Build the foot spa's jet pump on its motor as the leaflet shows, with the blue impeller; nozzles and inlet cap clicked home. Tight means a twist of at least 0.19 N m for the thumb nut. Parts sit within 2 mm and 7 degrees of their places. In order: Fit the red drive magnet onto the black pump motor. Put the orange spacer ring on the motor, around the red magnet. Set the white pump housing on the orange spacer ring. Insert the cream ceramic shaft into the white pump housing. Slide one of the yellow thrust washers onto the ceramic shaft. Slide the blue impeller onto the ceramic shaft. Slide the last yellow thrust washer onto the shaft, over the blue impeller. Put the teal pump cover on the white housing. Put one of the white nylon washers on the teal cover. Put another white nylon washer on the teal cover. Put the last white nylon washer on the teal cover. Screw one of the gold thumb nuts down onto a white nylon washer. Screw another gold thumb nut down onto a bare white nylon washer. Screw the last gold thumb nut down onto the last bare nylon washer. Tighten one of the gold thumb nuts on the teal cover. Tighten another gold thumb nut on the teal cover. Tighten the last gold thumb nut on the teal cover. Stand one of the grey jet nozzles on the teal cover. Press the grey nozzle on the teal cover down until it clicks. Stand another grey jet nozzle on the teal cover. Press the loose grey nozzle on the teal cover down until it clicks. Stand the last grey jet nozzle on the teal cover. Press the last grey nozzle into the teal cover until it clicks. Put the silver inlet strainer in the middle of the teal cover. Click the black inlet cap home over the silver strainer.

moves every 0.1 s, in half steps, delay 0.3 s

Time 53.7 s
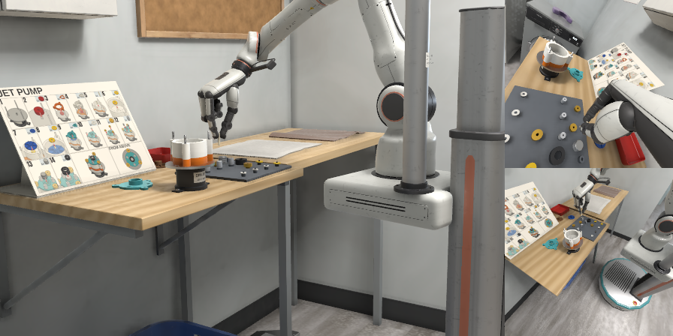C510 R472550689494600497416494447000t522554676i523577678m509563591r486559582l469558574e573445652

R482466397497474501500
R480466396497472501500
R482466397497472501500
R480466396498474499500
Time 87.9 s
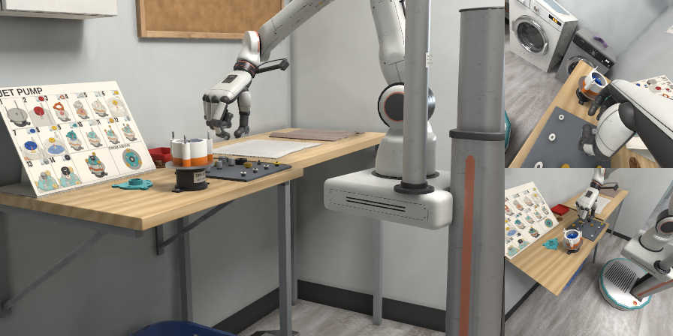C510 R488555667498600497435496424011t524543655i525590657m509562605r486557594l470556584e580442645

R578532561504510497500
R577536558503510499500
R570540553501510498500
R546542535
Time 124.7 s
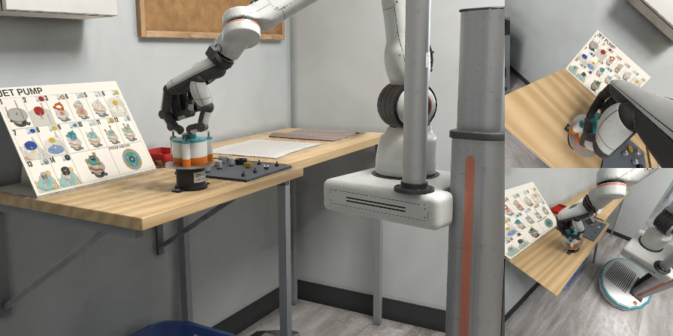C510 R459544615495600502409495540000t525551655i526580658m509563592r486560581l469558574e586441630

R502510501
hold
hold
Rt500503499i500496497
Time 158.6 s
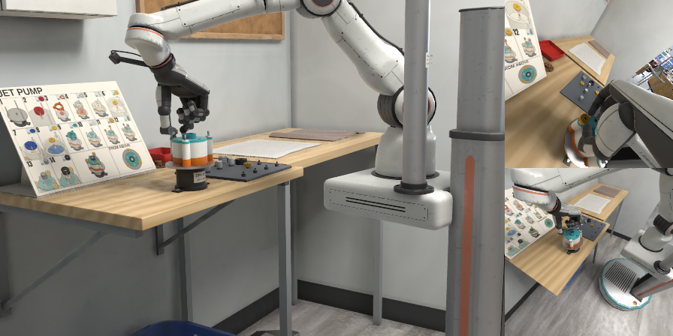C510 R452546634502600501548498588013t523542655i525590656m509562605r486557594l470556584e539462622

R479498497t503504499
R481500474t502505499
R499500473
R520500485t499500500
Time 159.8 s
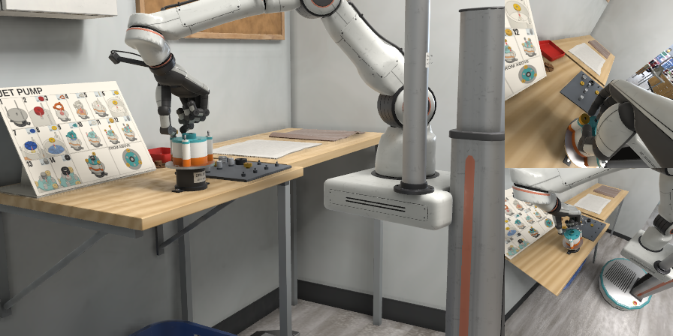C510 R453546634501600501548498588013t523541655i525590656m509562605r486557594l470556584e540462622

R479498497t503504499
R481500474t503505499
R500500471t501502500
R520500485t500499500
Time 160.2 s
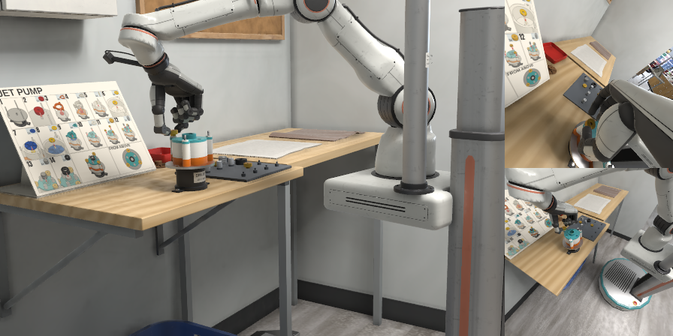C510 R447546636502600502548497588013t524542655i525591656m509562605r486557594l470556584e535466622

R529498485t499499500i500497500
R527498484
R525498503i500496499
R523498526i500496498
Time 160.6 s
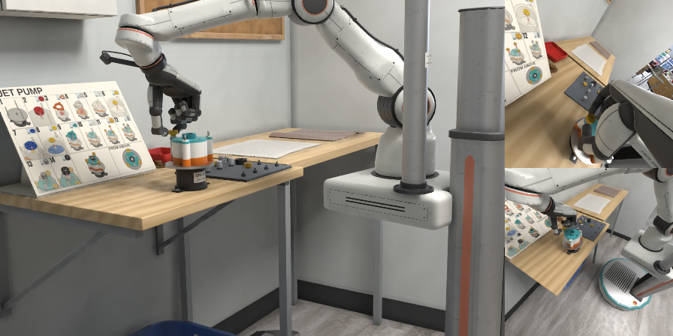C510 R449546632502600502548498588013t525543654i524593657m509562605r486557594l470556584e536465620

R504498529i500498499
R485498517i500500501
R479498517i500501501
R479498517
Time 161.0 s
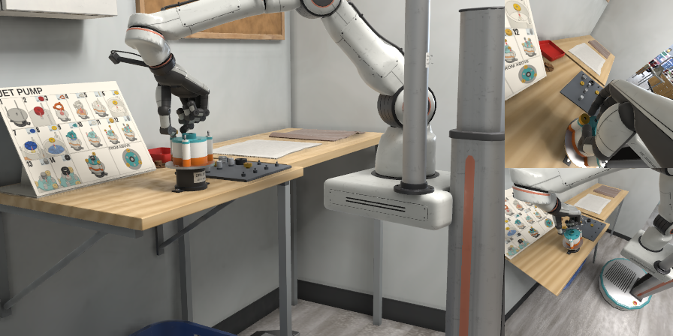C510 R452546634502600501548498588013t523541655i525590656m509562605r486557594l470556584e539462622

R479498497t503504499
R483500474
R500500471
R518500484t499500500
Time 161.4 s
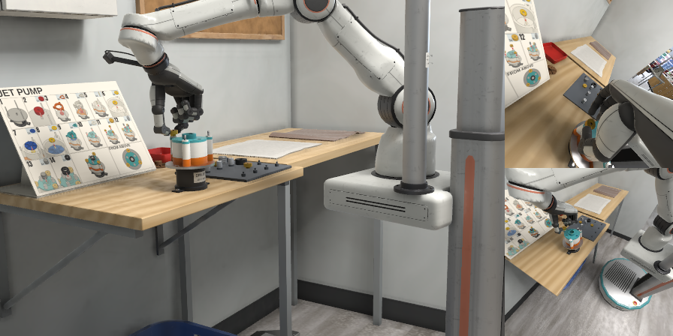C510 R447546636502600502548497588013t524542655i525591657m509562605r486557594l470556584e535466622

R529498485i500497499
R527498484
R525498503i500496498
R523498526i500496498
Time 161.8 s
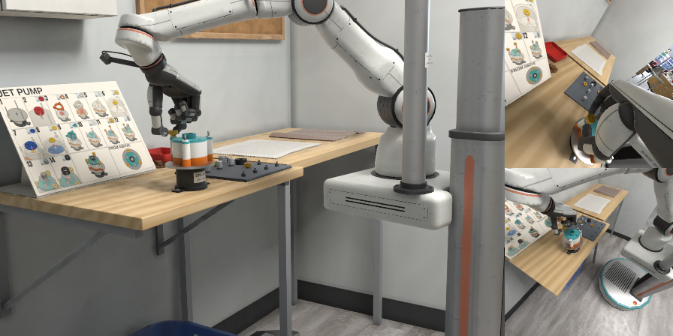C510 R449546632502600502548497588013t524543654i525593658m509562605r486557594l470556584e536465620

R505498527
R485498517i500500501
R479498517
R479498517t503502500
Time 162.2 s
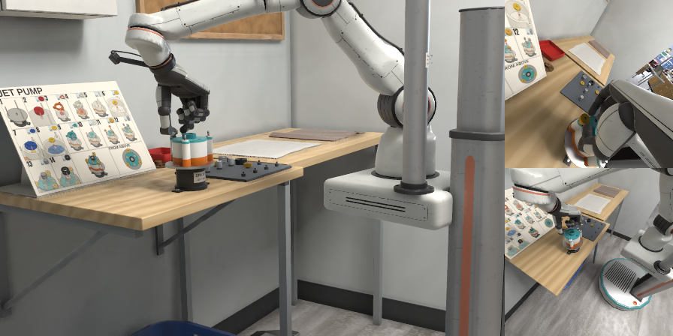C510 R452546634501600501548498588013t523542655i525590656m509562605r486557594l470556584e539462622

R479498497
R481500474t503505499
R499500473t501502499
R520500485
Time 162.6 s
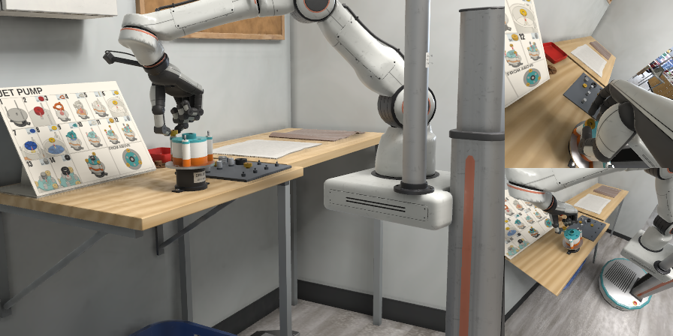C510 R447546636502600502548497588013t524542655i525590657m509562605r486557594l470556584e535466622

R529498485t499499500i500498499
R525498479i500497499
R516498485i500496498
hold
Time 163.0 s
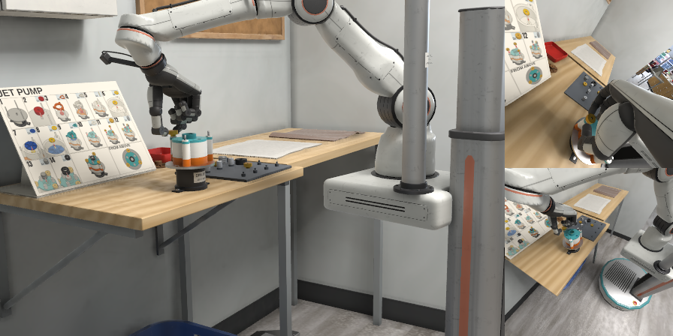C510 R449546632502600502548498588013t525544654i524593658m509562605r486557594l470556584e536465620

Ri501495498
R503498499
R504498502
R512498517i501495498
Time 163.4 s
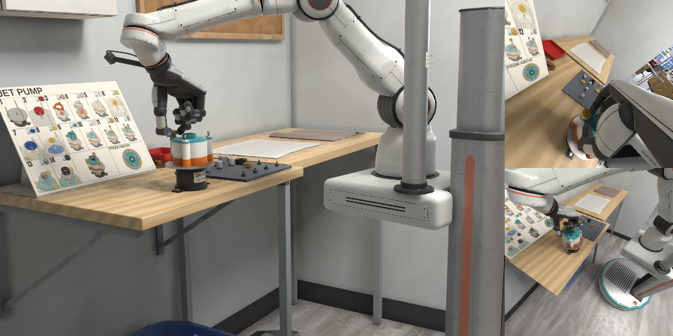C510 R451546630502600502548498588013t524543654i524592657m509562605r486557594l470556584e538464620

R519498531
R504496529i500499500
R486498516i499502501
R479500517
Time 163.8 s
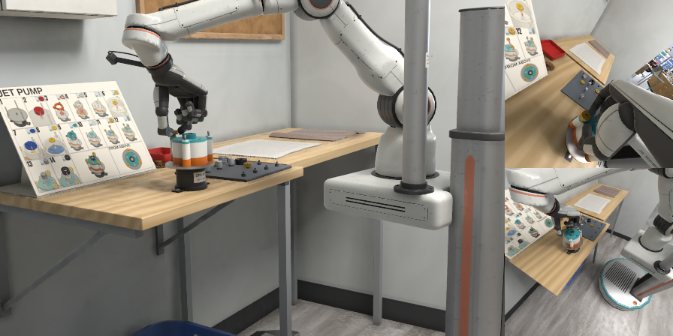C510 R453546633502600502548498588011t524543654i525588655m509562605r486557594l470556584e540462621

R479500517
R479498497t503504499
R483500474t502505499i500501500
R500498471
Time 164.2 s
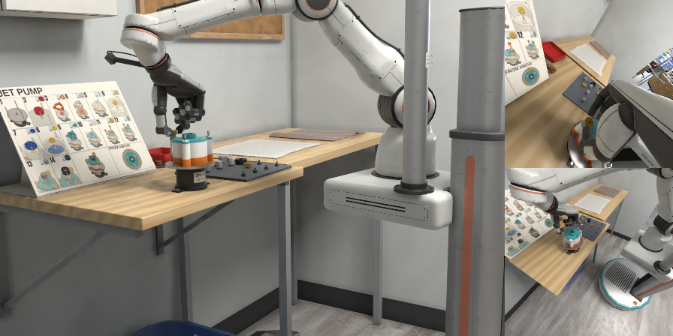C510 R449546636502600502548497588015t523540655i525590656m509562605r486557594l470556584e536464622

R519498483t499500500
R529498485t499499500i500497500
R527500484
R525498503i500495499
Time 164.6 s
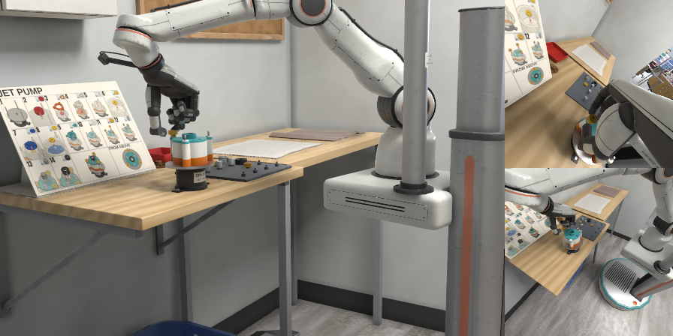C510 R448546632502600502548497588012t525544654i525594657m509562606r486557594l470556584e535466620

R523498526
R506498529i500499499
R485498517
R477498516i500501500
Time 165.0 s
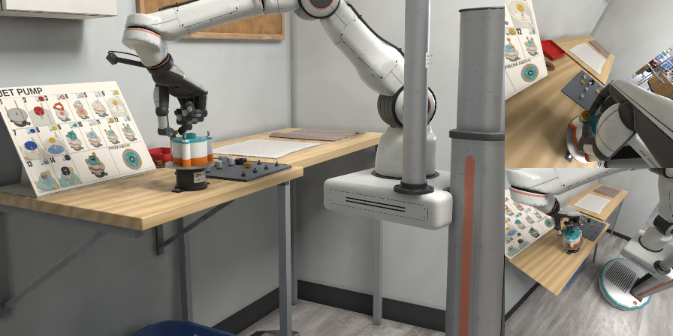C510 R453546633502600502548498588011t524543654i525590657m509562605r486557594l470556584e540462621

R477498516t503502500
R479498497
R483500474t503504499
R500500471t501502499
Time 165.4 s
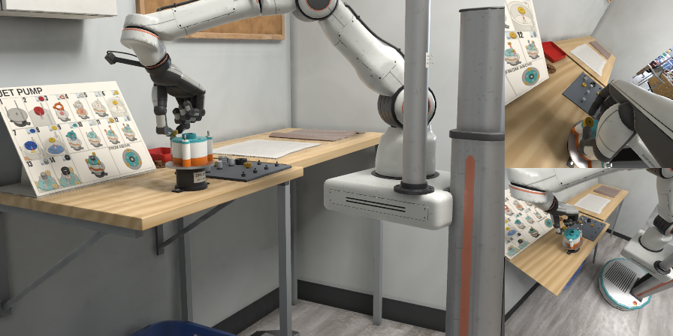C510 R449546636502600502548497588015t523540655i525590656m509562605r486557594l470556584e536464622

R518500484t499500500
R529498485
R526498481i500496499
R515498496
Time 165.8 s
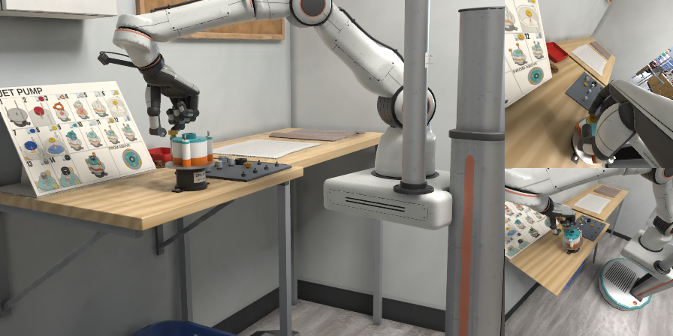C510 R448546633502600502548497588013t525543654i525593657m509562605r486557594l470556584e535466620

R502498514i500495499
R496498518
R495498511i500497499
hold
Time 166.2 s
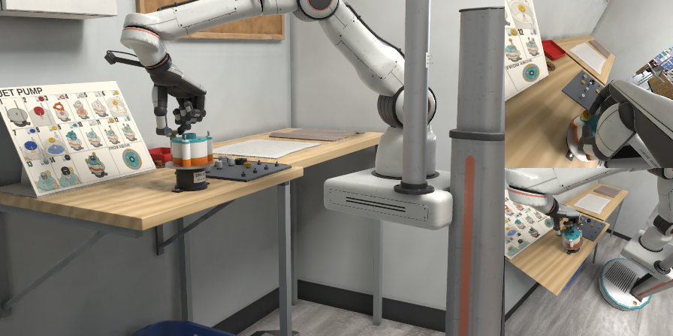C510 R451546632502600502548498588012t524543655i524591657m509562605r486557594l470556584e538464620

R501498503
Ri500499500
hold
R504494502t500497500i499502500
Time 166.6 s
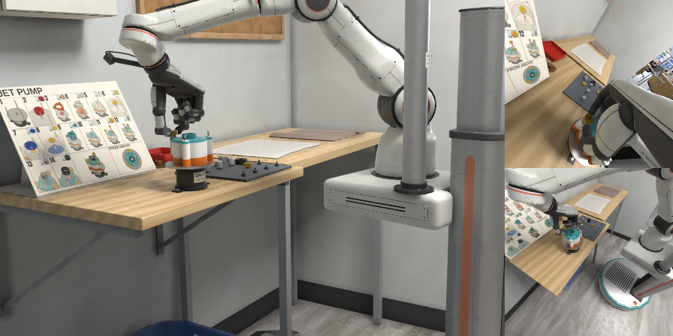C510 R450546633502600502548498588011t524543655i525589656m509562605r486557594l470556584e537464621

R504476502i499503500
R507458503t500498500
R525460523500496500500i500502500
R544474547500492500500
R559500563500492500500
